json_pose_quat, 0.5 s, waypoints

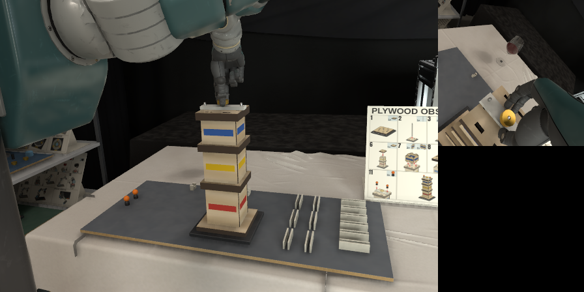R 474 -127 358, -1 0 -100, 95 32 -1, 32, tips 15 24 124, 24 71 126, 6 70 125, -10 41 59, -22 40 54. Base. Camera -336 -407 498, 90 33 -29, 33 -94 -5
{"arm": {"position": [0.474, -0.127, 0.358], "rotation": [0.002, -0.584, -0.812, 0.004], "gripper": 0.032, "thumb": [0.015, 0.024, 0.124], "index": [0.024, 0.071, 0.126], "middle": [0.006, 0.070, 0.125], "ring": [-0.010, 0.041, 0.059], "little": [-0.022, 0.040, 0.054]}, "base": [0.000, 0.000, 0.000]}

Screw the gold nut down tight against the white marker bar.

{"arm": {"position": [0.476, -0.127, 0.358], "rotation": [0.000, -0.262, -0.965, -0.002], "index": [0.023, 0.070, 0.126], "ring": [-0.010, 0.041, 0.065], "little": [-0.022, 0.039, 0.059]}}
